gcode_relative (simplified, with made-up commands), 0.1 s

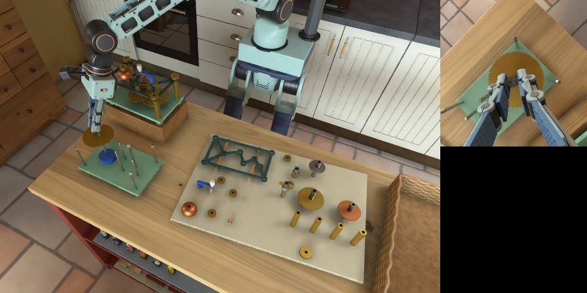R 698 -333 1021, 31 -18 -93, -51 -86 0, 15. Base. Camera 1118 289 1703, -58 -26 -77, -43 90 1

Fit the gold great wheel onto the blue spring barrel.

G91 G1 X-0.2 Y-0.2 Z-2.4 A0.1 B-0.2 C0.0 S0.2
